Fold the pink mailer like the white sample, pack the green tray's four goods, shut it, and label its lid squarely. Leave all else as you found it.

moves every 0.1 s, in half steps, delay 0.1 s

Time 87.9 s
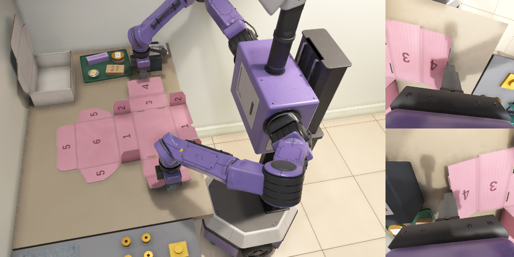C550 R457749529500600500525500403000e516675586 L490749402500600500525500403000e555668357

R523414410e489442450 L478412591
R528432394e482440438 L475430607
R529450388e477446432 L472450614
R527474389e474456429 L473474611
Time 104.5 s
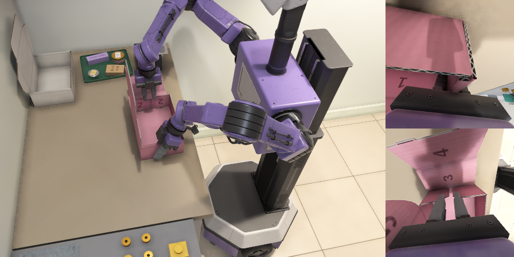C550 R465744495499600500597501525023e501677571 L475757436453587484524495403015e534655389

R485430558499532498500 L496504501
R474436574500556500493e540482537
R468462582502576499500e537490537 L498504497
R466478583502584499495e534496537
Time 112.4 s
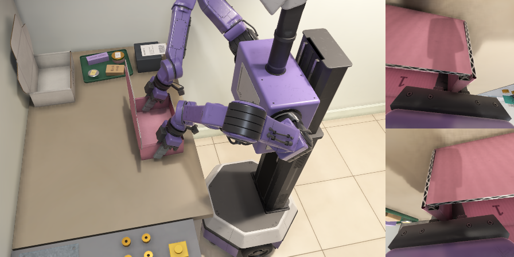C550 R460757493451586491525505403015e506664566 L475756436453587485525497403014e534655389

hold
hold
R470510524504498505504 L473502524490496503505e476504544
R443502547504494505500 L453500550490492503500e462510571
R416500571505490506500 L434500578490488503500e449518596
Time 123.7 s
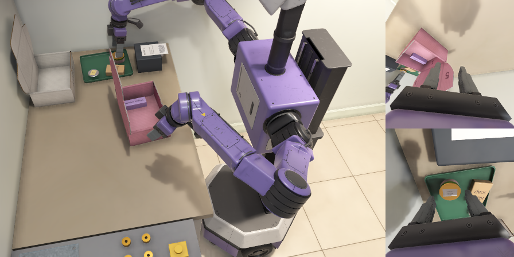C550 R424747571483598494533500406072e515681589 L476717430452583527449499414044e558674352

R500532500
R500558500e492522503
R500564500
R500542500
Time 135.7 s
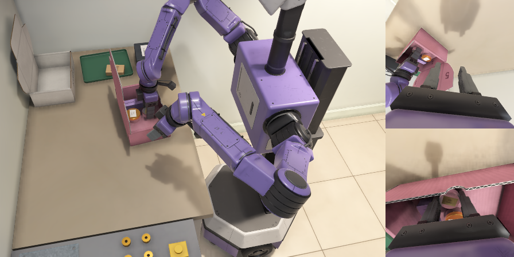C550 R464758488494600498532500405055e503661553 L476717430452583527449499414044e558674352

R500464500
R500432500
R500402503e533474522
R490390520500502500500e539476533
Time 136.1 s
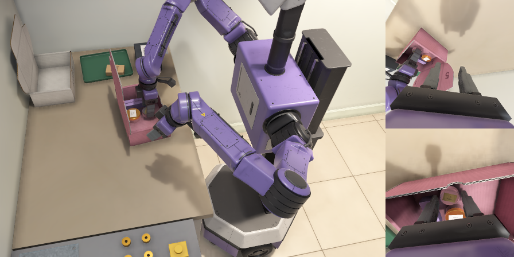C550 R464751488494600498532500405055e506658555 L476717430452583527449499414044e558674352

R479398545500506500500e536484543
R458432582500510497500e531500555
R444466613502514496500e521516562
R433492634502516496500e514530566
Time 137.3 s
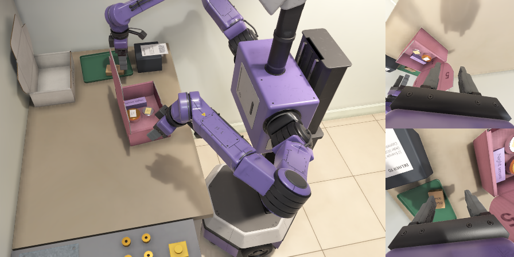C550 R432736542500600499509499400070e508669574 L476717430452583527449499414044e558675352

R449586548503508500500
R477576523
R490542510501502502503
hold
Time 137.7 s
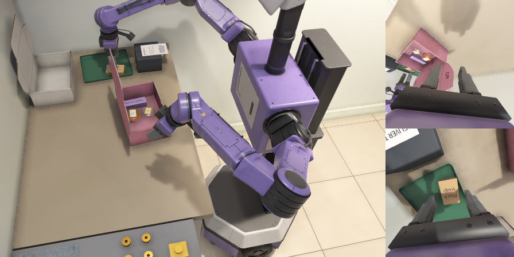C550 R424748550500600500504500400070e503675572 L476717430452583527449499414044e558674352

R499502498
hold
hold
hold
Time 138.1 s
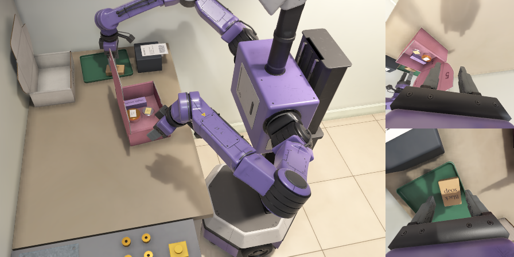C550 R424748550500600500504500400073e502675572 L476717430452583527449499414044e558674352

hold
R502524499
R502544499
R500548500
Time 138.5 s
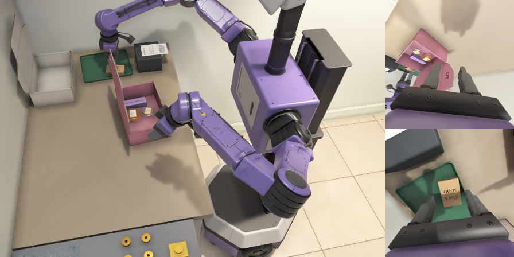C550 R424753550500600500504500400073e502676572 L476717430452583527449499414044e558674352

R498532501
R500514500
R502508499501502502473
hold
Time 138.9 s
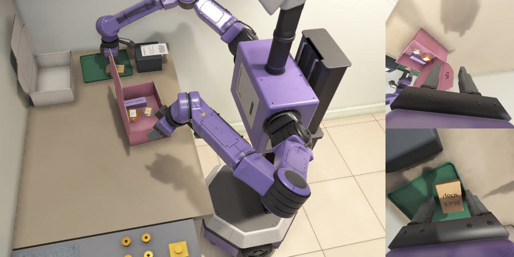C550 R424756550500600500504500400069e501677572 L476717430452583527449499414044e558674352

R500504500500500500500
hold
hold
hold
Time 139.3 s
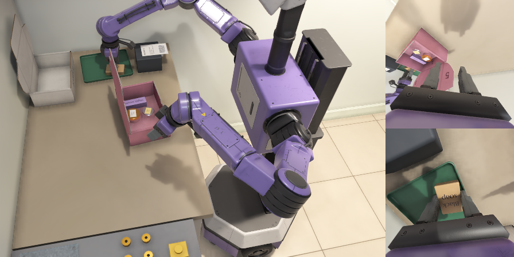C550 R424756550500600500504500400052e501677572 L476717430452583527449499414044e558674352

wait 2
R500458500e508490504
R502414499e518474504
R512376486e528458503
R532376467500496500500
R563406435500492500500
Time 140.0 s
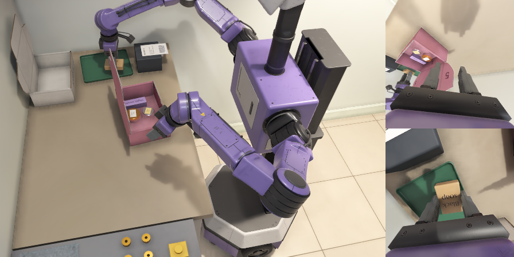C550 R425740548500600500504500400052e505672572 L476717430452583527449499414044e558674352

R589442407500488500500
R605472384500486500500e543454507
R606484373499484498500e532460495
R592490361500484497500e512464473
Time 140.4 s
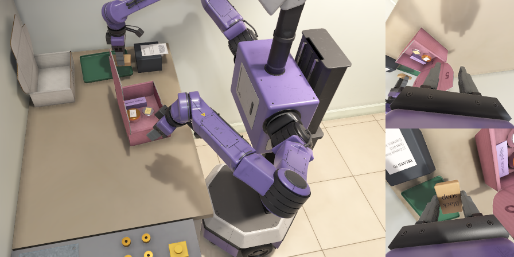C550 R439732534499600500511500401052e512663573 L476717430452583527449499414044e558674352

R576496351500484497500e493464449
R561500342499484498500e480466429
R553502338499484498500e473470414
R549500336499484498500e473476404
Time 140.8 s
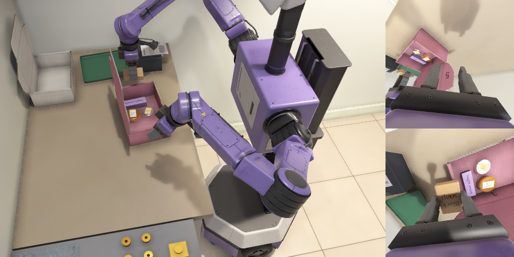C550 R452731506500600500521500402052e510657563 L476717430452583527449499414044e558674352

R546500336500484500500e471482395
R546502336497484500500e475488390
R544512343497486500500e476496392
R536548380497490500500e472510413
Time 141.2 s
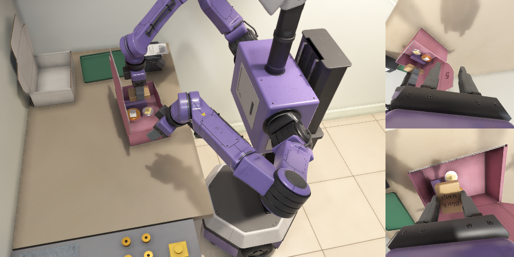C550 R460732479500600501530501405052e506655545 L476717430452583527449499414044e558674352

R523588423498494501500e466526438
R511620466
R503628488
R500600497
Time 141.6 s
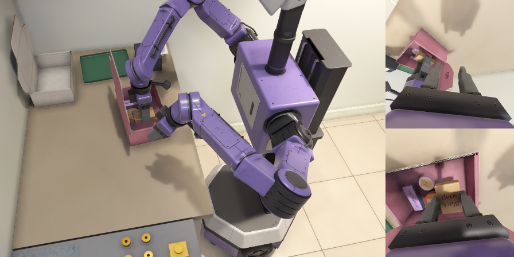C550 R463746469500600500532501405052e501659536 L476717430452583527449499414044e558674352

R502562499
R502528499
R503510500
hold
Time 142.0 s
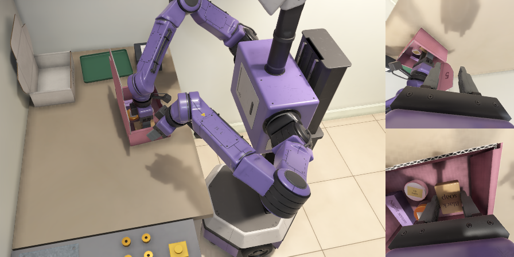C550 R463756469499600500532500405052e498662534 L476717430452583527449499414044e558674352

hold
R500500500500498500510 L497498500500506500500
R500496500500498500509 L494494499500512500500
R500484500 L492492499501516502500
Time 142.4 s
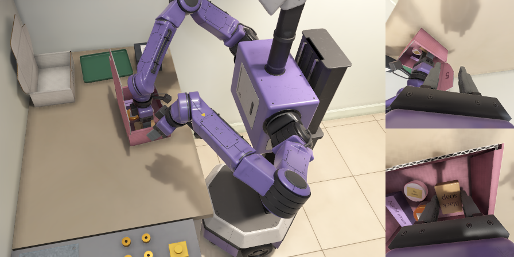C550 R463756469500600500533500406061e498662534 L476716430453583528447499415044e558675352

R500466500 L490492500503516500500
R500432500e517480515 L490492500503516500500
R500402503e524472524 L490492500503516500500
R495390522497494500500 L492492499501518502500
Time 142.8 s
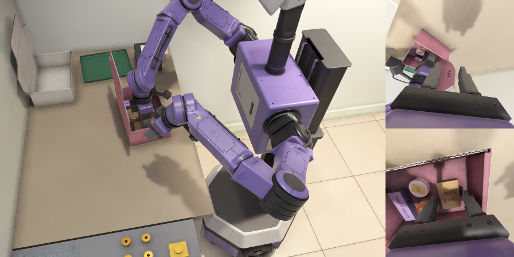C550 R463744469499600500533500406061e501659536 L474715430456583535438500422044e557676351

R489398547494488502495 L492492499501518502500
R482426580491478505500 L492494499501518502500
R476452603489472506497 L490494500500516500500
R473472618487466506500e523528629 L491494502500516500500
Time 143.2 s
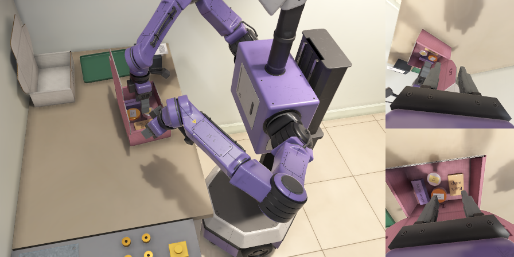C550 R460732479497600495543496410053e506656550 L473714430459582539431500428044e556678351

R471478622487466506497e524542631 L490492500501516502500
R471478622485466507500e529552627 L490492500501518502500
R471476622486466508497e535554615 L489492499501518502500
R470476620486464508500e539560604 L490494500500518500500
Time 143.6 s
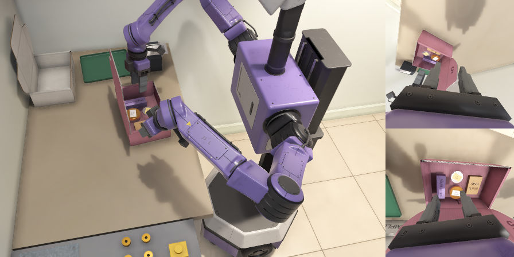C550 R455728500496599485560491421047e511664572 L471713430462582544424500435044e555679351

R469474619486462508500e538562590 L490494500503516500500
R465472607482454509500e530564573 L489494499503516500500
R461468589480448510500 L488492497503516500500
R458468566477442513500 L486492498501516502500
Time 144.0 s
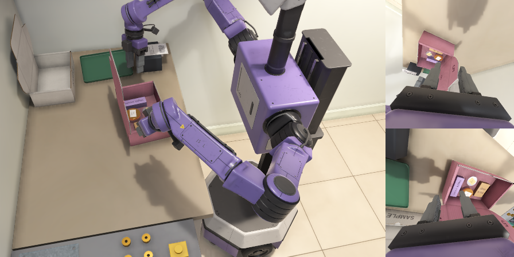C550 R450723518495596473579487440047e517674586 L469711430467581548418500443044e553680352

R457468549476442511497 L486494498501518502500
R458468533476442511500 L483494498501518502500
R460466527476442511500 L482494499500518500500
R460466521476440514500 L479496499500516500500
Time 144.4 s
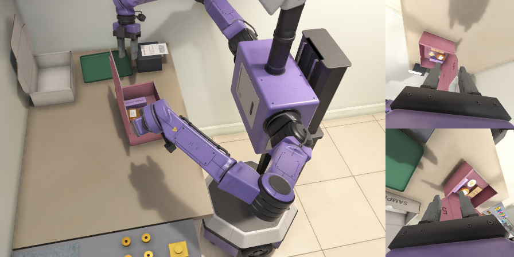C550 R442718526501591459595487472044e515679588 L467710429472581552412500452044e549681353

R459466519476440514500 L476494499501516502500
R457468516476440514500 L472494499501516502500
R449470507474442513500 L468494498501516502500
R433472486476444511500 L465496497501516502500
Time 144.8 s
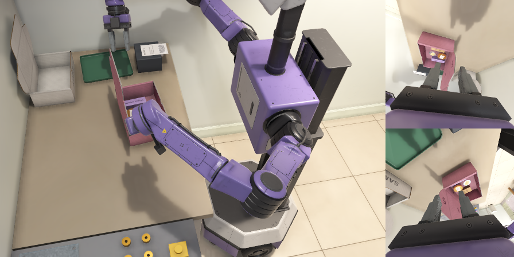C550 R435712529511585448599493508044e508679582 L462709429476580554408500460044e545681356

R424476468477448510500 L466498499503516500500e465510520
R440486466485464510500 L476498499e473510514
R467494475
R491498492 L497498500500502500500
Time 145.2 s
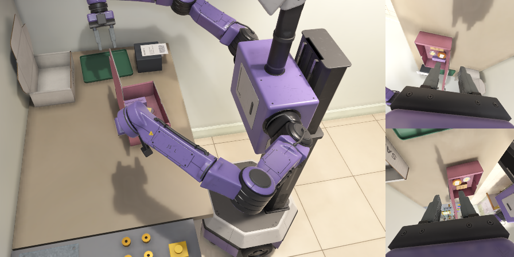C550 R425709524520580443595499533044e496680566 L457709429480580557406500467044e540682358

hold
R502498503500500500500
hold
hold
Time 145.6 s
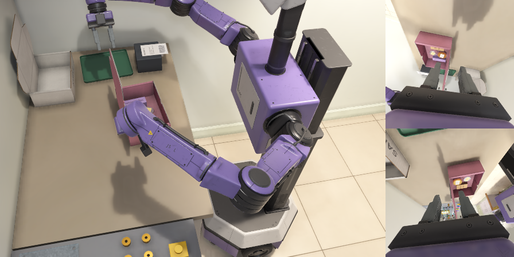C550 R425709524520580443594500533044e496680565 L457709429481580557405500468044e540682358

hold
R509526483500502503497 L496524518498500504496
R518552465499502506493e517518545 L490550536498500507492
R522574450 L482574552
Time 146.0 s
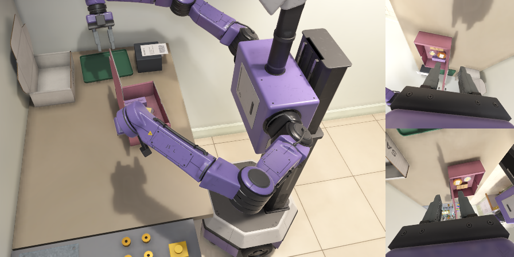C550 R426712521519580443595501532037e497681568 L457712431479580556405498468036e539683359

R518574448498500504493 L481574553500500503493
R512554460 L487556538
R507530477 L493530521
hold
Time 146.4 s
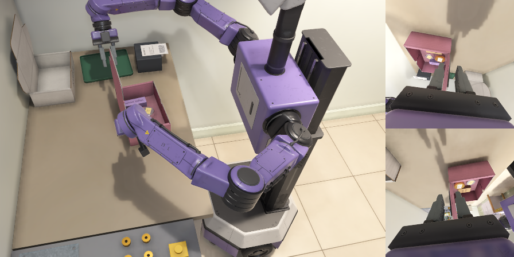C550 R428723514517580442595503532030e498684572 L454723439479580556405498468029e535685361

hold
hold
R500500500500500500471 L500500500500500500471
hold
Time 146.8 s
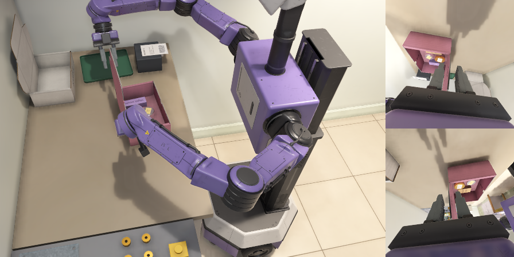C550 R429723514517580442595503532010e499685573 L454723439479580556405497468007e535685361

hold
hold
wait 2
R508498501498520501500 L508500504501480502500
R517498505498540501500 L516500508501462502500
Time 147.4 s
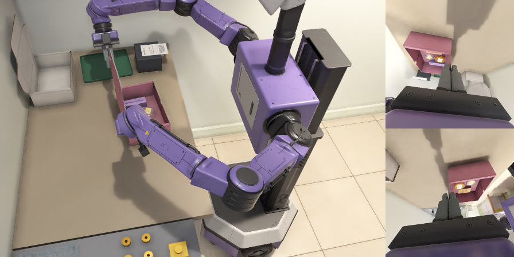C550 R429723514514580442596503527006e499684573 L454723439476580555407497463006e536685361

R527500505497554500500 L524500511500446503500e539468482
R528500503497558500500 L526500513500442503500e535462490
R526500497496558501500 L520500512501440502500e528456501
R522500493496560501500 L514500512501440502500e520448512
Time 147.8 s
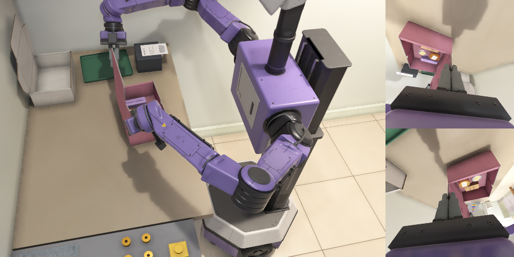C550 R433723515496579439600503498006e510685586 L458723441459579546422496438006e542679358

R519500485496560501500 L509500511501442502500
R515498480497560500500 L502500509501442502500
R509500473497560500500 L495502507501442502500
R505502468497560502500 L488502501501442502500
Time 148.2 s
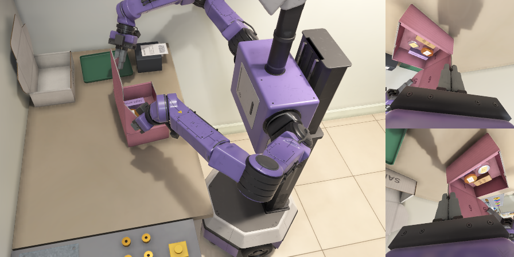C550 R435723512474578443593503463006e518685592 L459723442445578531448497415006e544670362

R500504462495560504500 L484502500499442506500e489442557
R499506460493560508500e508480497 L480504498499442511500e486446562
R497508457491560512500e499472488 L478508497500442516500e482450570
R496510452488560514500e493464478 L473510495500442520500e479452577
